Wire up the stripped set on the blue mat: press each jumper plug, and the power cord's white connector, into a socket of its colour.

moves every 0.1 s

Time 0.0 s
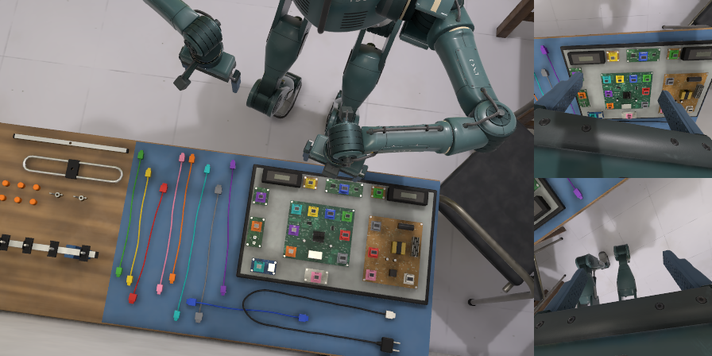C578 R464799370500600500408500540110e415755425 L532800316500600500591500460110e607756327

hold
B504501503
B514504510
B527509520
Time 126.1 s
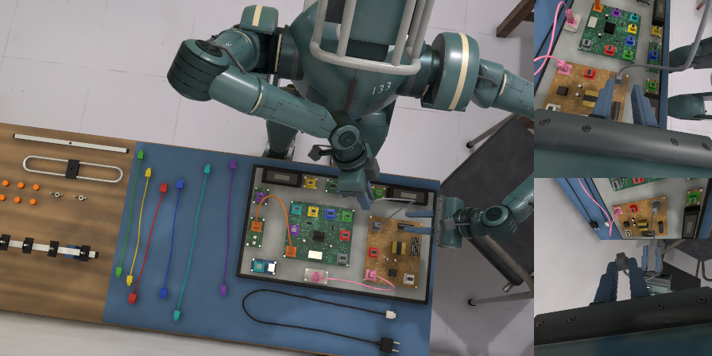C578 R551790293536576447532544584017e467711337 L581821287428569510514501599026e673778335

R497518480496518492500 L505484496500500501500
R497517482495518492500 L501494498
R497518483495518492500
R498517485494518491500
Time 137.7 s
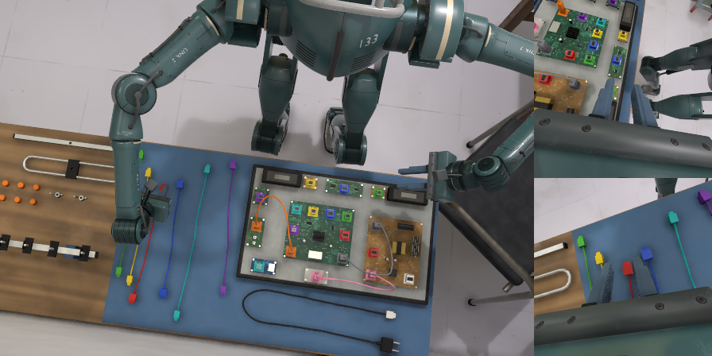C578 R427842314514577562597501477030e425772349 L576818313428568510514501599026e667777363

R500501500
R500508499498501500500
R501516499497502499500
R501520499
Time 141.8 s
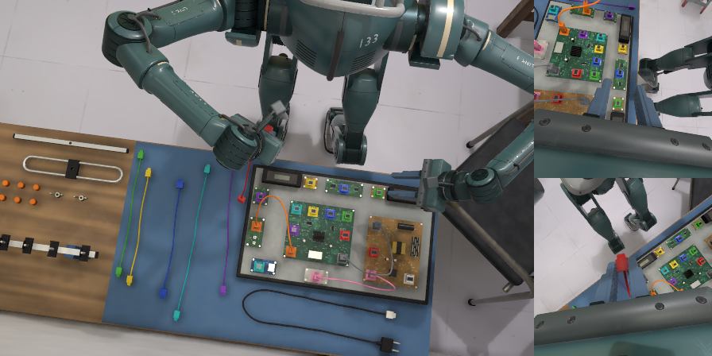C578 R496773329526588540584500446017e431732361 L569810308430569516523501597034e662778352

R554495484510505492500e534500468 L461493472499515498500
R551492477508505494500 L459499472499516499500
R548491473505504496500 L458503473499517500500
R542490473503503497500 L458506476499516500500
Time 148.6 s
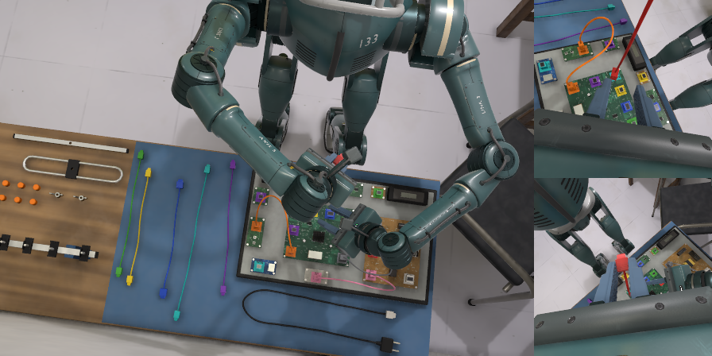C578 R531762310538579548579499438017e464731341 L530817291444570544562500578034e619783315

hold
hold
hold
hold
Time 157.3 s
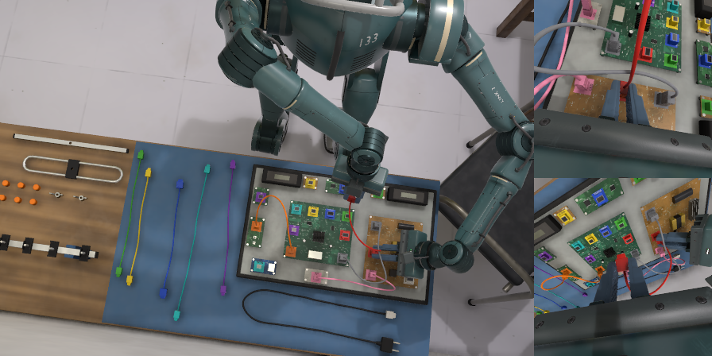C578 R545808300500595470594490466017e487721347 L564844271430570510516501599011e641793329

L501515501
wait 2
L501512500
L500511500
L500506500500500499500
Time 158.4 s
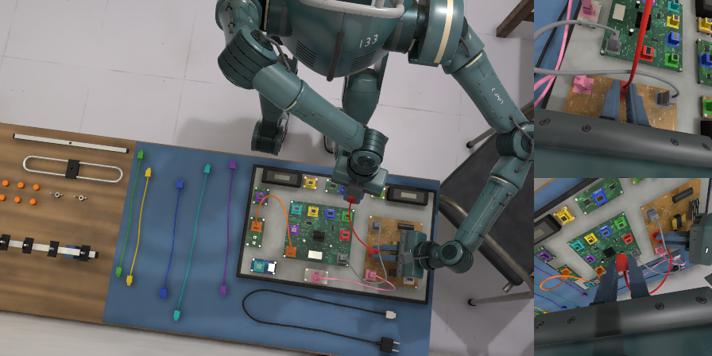C578 R545809299500596470594490466017e487722347 L564845271430570510515501599011e641793329

L500499499500500500515
hold
hold
hold
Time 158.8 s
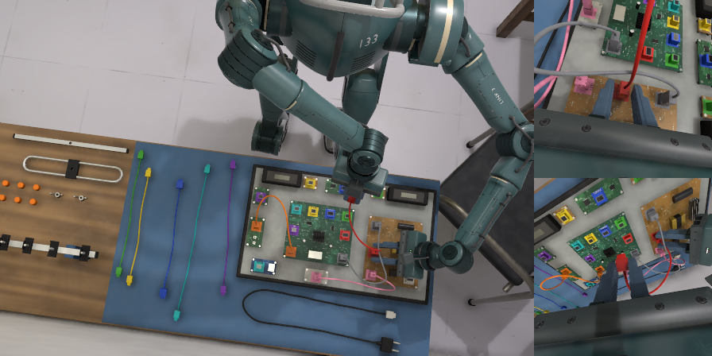C578 R545809299500595470594490466017e487721347 L564845271430570510515501599026e641793329

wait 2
L501499500
L506493500
R500501499499500500500 L512486499
R502507493496499501500 L518478497500499501500
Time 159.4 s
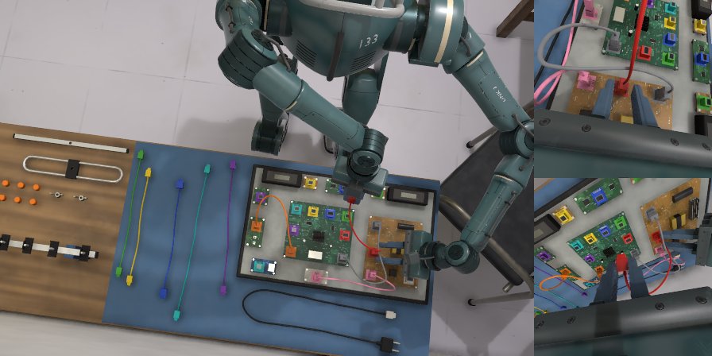C578 R545809299500595469594489467017e487721347 L567841270430570510515501599026e642792330

R503515486493497503500e512507496 L522473497500498501500
R504522479489495505500e514514490 L526468496499495502500
R503525476486494506500e515519487 L525467496499492503500
R503526476483494507500e516521487 L516469496500491506500
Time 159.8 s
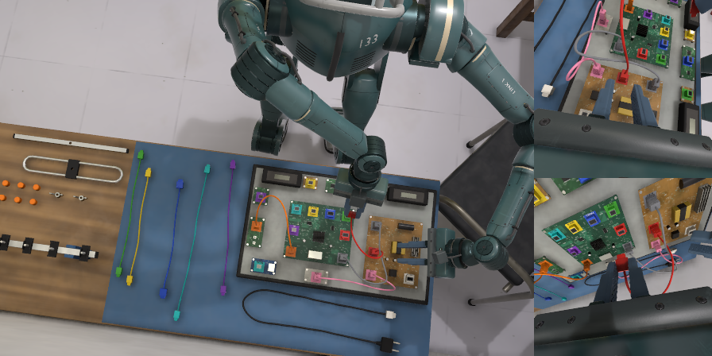C578 R546818290496589454596492475017e493727343 L577828269427568503507502600026e649787335

R502525479482494507500e516521488 L505474497500492509500
R501524483482494507500e515522489 L501477497500495509500
R500522487482495507500e514524489 L502480498499496507500
R500522491483497507500e514526489 L501486498499498504500
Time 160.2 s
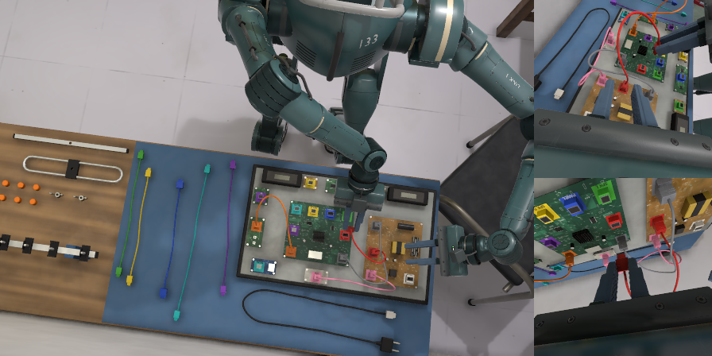C578 R547828284491574433599497484017e499736338 L578818268419559497499503600026e652786338

R500521494485498506500e513527490
R501522496488498504500e509528490
R501521498491499502500e505528490
R501513500495500501500e502519493
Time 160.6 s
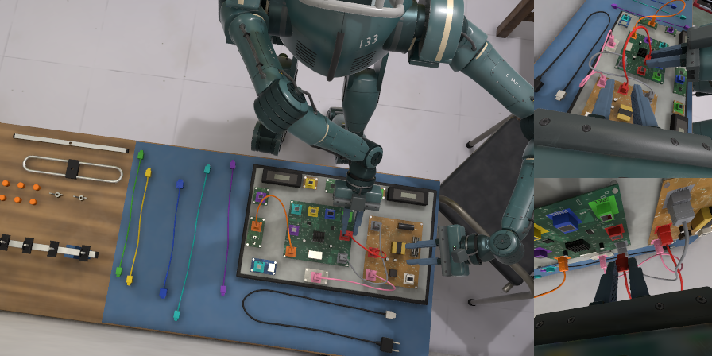C578 R547837283489562422599500486017e503747334 L578818267419559497499503600026e653786339

hold
R500500500
hold
R499501500
R499505500501500500500
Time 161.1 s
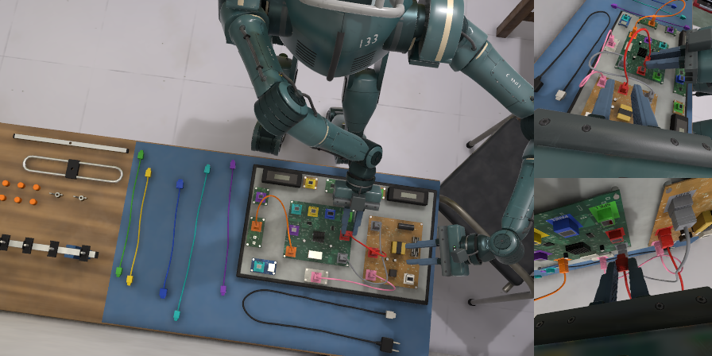C578 R547838283489562422599500486017e503749333 L578818268419559497499503600026e653786338

R499510500e496511495
R499511500e494514494
R499511500e495513495
R499508500e496511496
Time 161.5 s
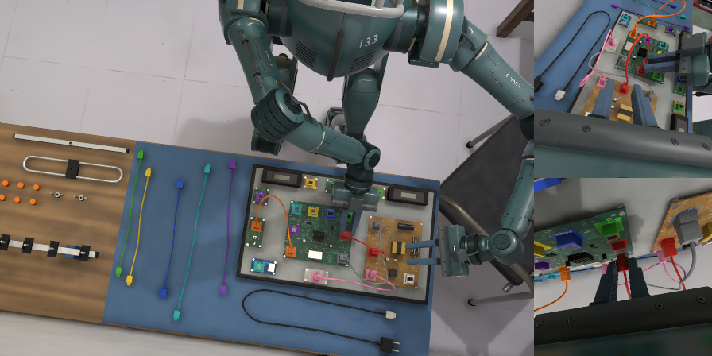C578 R547842283489562423599500486017e501754332 L578818268419559497499503600026e653786338

R500506500e495510496
R500506500e495511496
R500506499e494512496
R500507499e494513496
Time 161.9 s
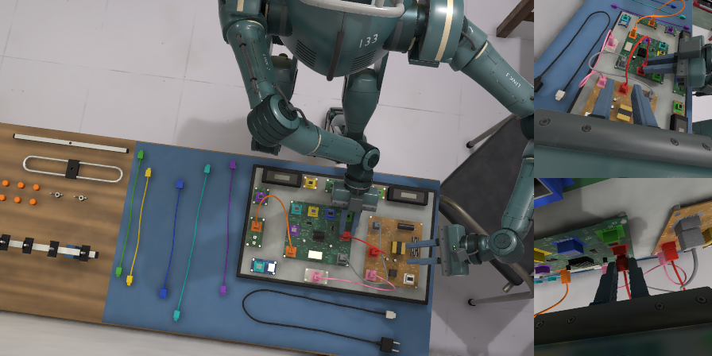C578 R547843283489562422599500486017e499758330 L578818268419559497499503600026e653786338

R499509500501500500500e494513496
R499510500e494514496
R499512500e495512497
R499513500e495514497
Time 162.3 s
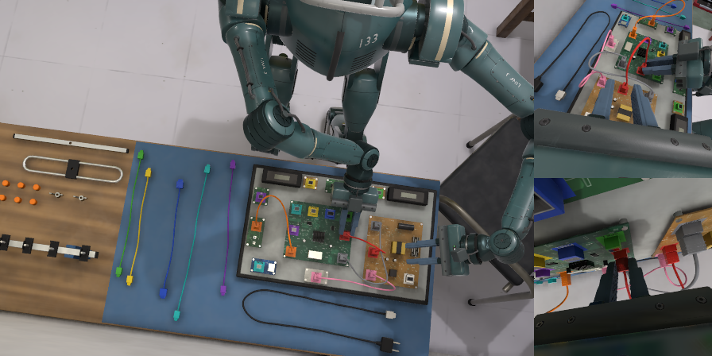C578 R547845283489561421599500486017e497762329 L578818268419559497499503600026e653786339

R499513500e495515497
R499513500503500500500 L500501499
hold
hold
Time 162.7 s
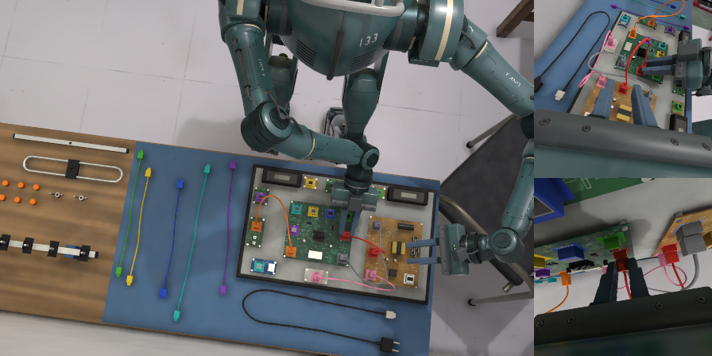C578 R547845283489560421599500486017e496765328 L578818268419559497499503600026e653786339

R499506500502500500500e494508498
R500501500500500500500e490510497
R500499500
hold
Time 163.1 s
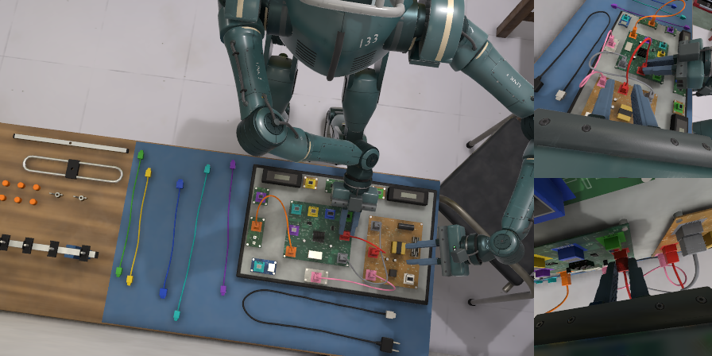C578 R547845283489560421599500486017e493767327 L578818268419559497499503600026e653785339

hold
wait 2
R500499500500500500510
hold
hold
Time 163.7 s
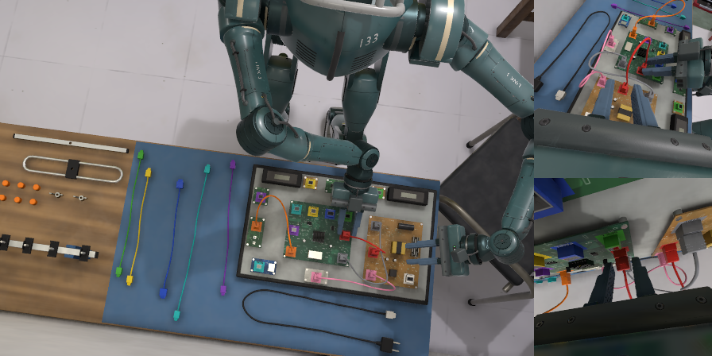C578 R547844283489560421599500486027e493767327 L578818268419559497499503600026e653785339

hold
R500501500
hold
R500499501
R501492509e494502499
R502484518e491499499
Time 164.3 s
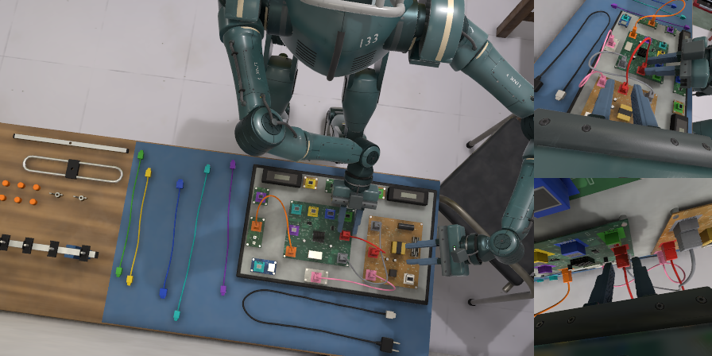C578 R547842285489560421599500486027e492767327 L578818268419559497499503600026e653785339

R503476528503500500500e492491500
R504469533507500499500
R503466538512500498500
R501466540516501497500
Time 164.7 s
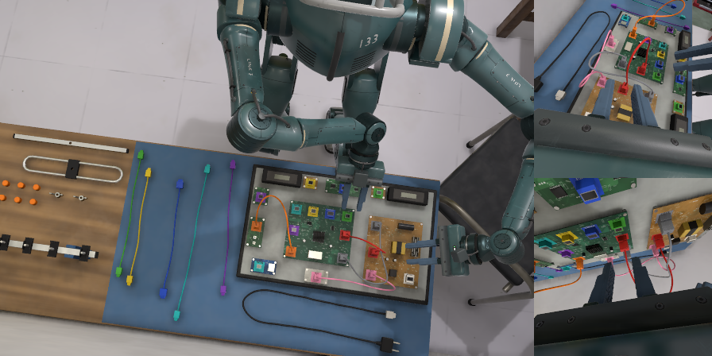C578 R548830299490569429599499486027e488761327 L578818268419559497499503600026e653786339

R497467539519501497500
R492470536520500497500e476479504
R484474532520500497500e471480505
R478479529520500497500e465487505
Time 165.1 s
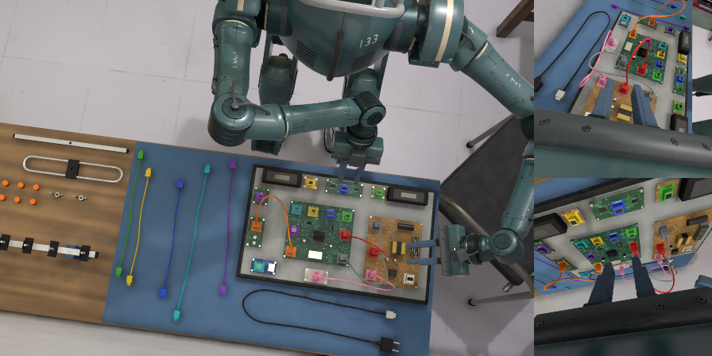C578 R544817314493586450599499485027e478753329 L578818268419559497499503600026e653786339

R469485524520501497500
R462491519520501497500
R456497514521501497500
R452501511521501497500
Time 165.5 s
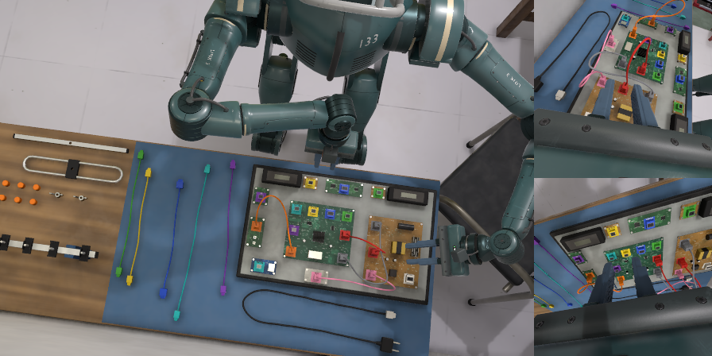C578 R528814321497597476599499484027e458754332 L578818268419559497499503600026e653785339

R449504507520501497500
R447506505520501497500
R446507504519501497500
R445508503519501498500
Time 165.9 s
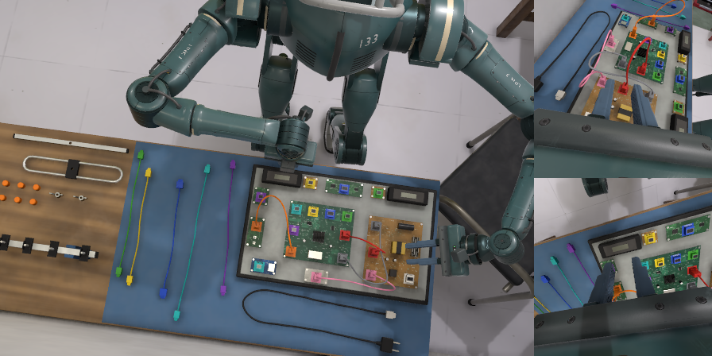C578 R506816324502600503598499483027e436761341 L578818268419559497499503600026e653785339

R447509502519501498500
R450510501520500497500
R452510502520500497500
R454511503519500498500
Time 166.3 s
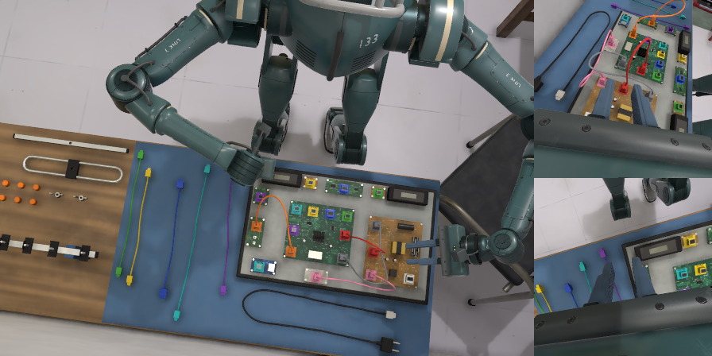C578 R485820324506595531598500482027e424768351 L578818268419559497499503600026e653785339

R457514504519501498500
R458518505519500498500e492511509
R458523505519500498500
R458526505519500498500e498509502
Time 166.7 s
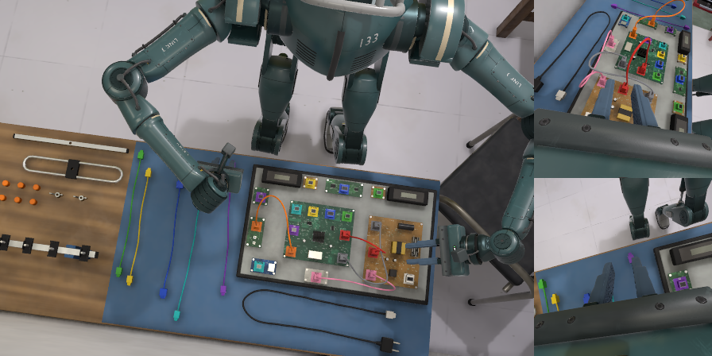C578 R468828326509582556598501481027e420773355 L578818268419559497499503600026e653785339

R463528505516500498500e501504498
R469526503512500499500e503503496
R479525502509500499500
R488523501506500499500
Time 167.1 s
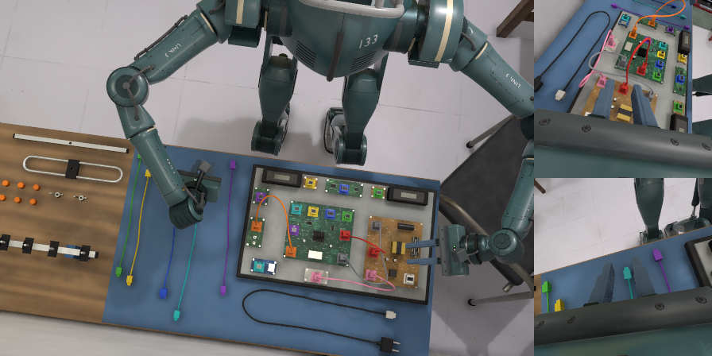C578 R456839328512571570598502481027e420776354 L578818268419559497499503600026e653786339

R495515501503500500500
hold
hold
hold
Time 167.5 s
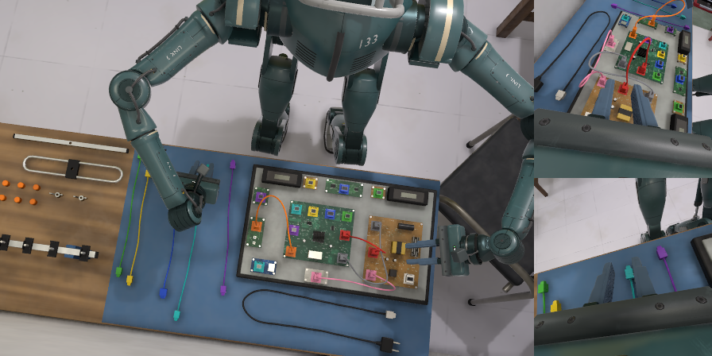C578 R456842328512570571598502482027e421778353 L578818268419559497499503600026e653786339

R501508499499499499500
R502516499499499497500
R501520500
R500519500499499499500
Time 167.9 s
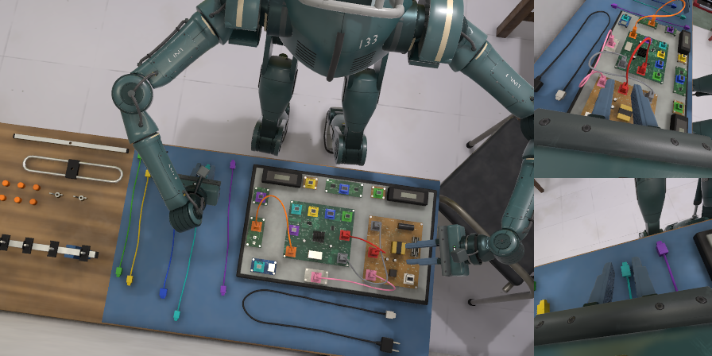C578 R456848328513570570598500483027e422781353 L578818268419559497499503600026e653786339

R500516501
R500514500
R500511500
R501508500
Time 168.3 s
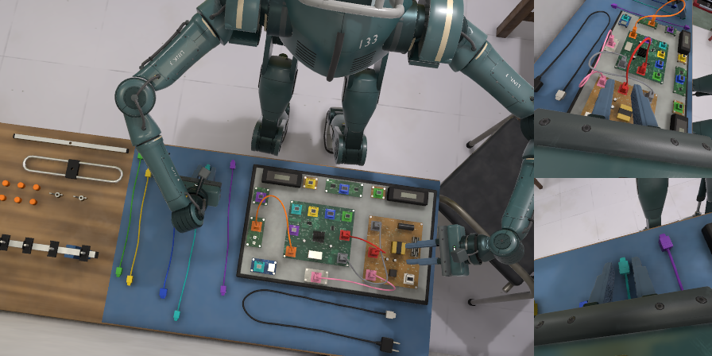C578 R456853328512571570599500483027e423784352 L578818268419559497499503600026e653786339

R501504500
R500502500
hold
hold
R500500500500500500473
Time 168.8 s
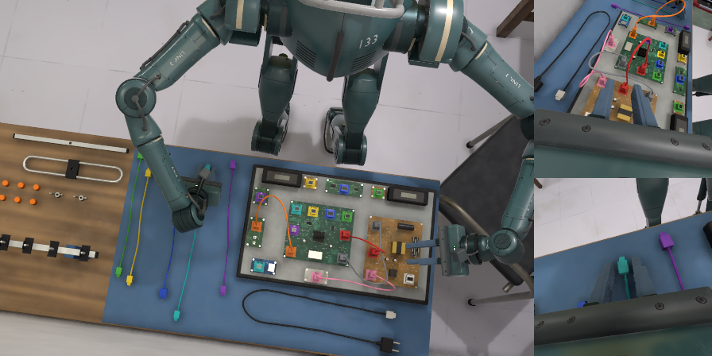C578 R456854328512571570599500483027e423784352 L578818268419559497499503600026e653786339

hold
hold
hold
hold
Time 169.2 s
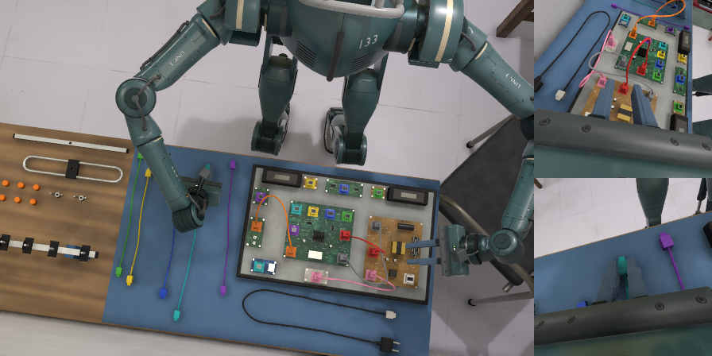C578 R456854328512571570599500483013e423784352 L578818268419559497499503600026e653786339

hold
R501487500 L500500500500500500508
R502473501500501500500
R504459502500502500500
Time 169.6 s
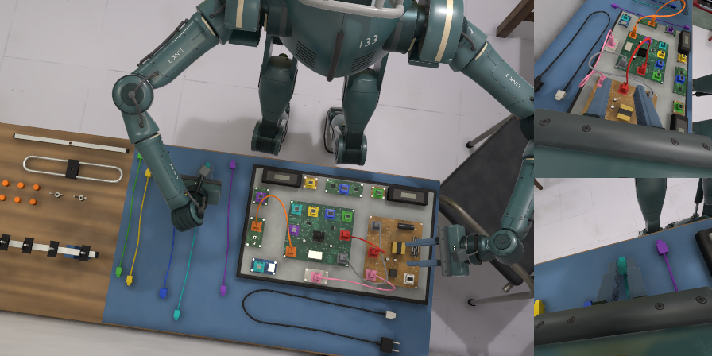C578 R457847328513571569598500482013e422782353 L578818268419559497499503600034e653786339

R506452503500502501500e491476509
R507447504499503501500e492467508 Le500499500
R509444504497504501500e492465511
R510445505495505501500
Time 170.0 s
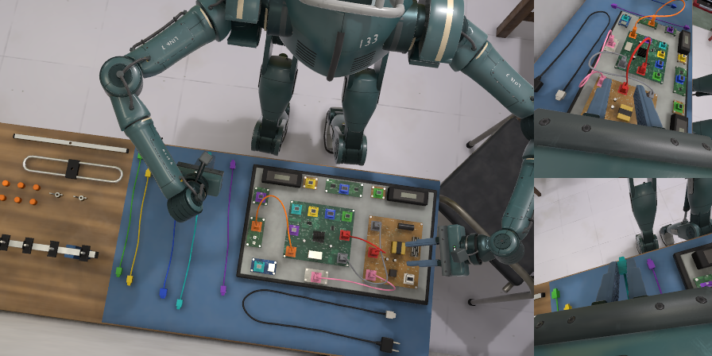C578 R460825330515574566598500478013e418770357 L578818268419559497499503600034e653785339

R511446505493505502500
R512445506491506502500
R514446506490506502500
R516447506489506503500
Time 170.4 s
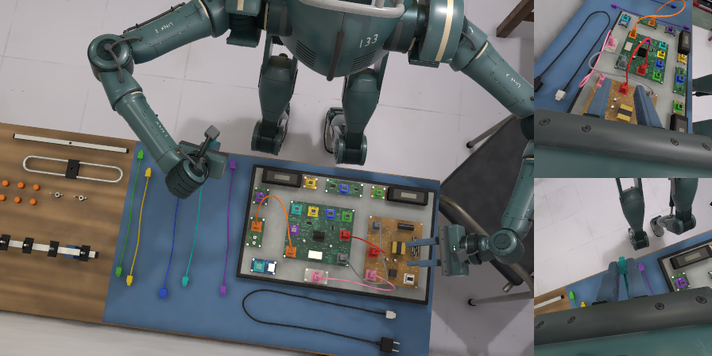C578 R465803332517582554595500470013e415760364 L578818268419559497499503600034e653786339

R518447506490506504500
R521448507491507503500e504473507
R524450509493507502500e507472504 L500498501
R529452510496506501500e511472500 L497491503500502500500
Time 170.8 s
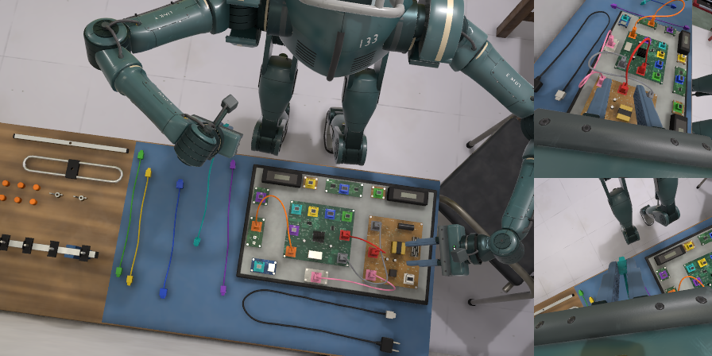C578 R474781335518589542592500461013e416750367 L578817268419559497499503600034e653785339

R534454511499506500500e515475494 L493483507500504499500
R539459511504507498500e518477490 L485478516500507497500
R544463512507507496500 L477478524499510496500
R549468513510507494500 L470484530499513496500e496490494
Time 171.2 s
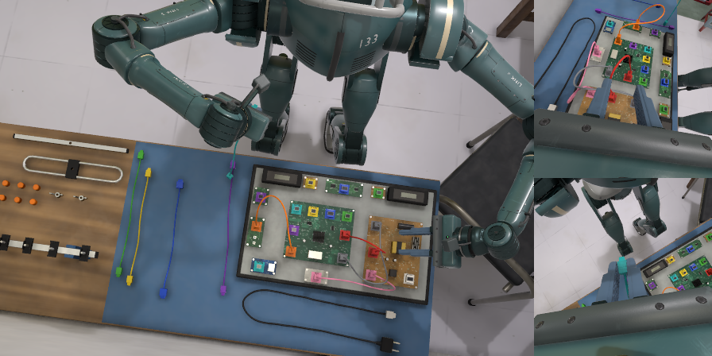C578 R491765340524586545588500452013e423740364 L571809275422562506511504599034e652783337

R552472512511507493500 L466491534499515496500
R555475510511506493500 L464496535499517495500
R555478506510506493500 L465500534499517496500
R555479500509506493500 L465504533500517496500
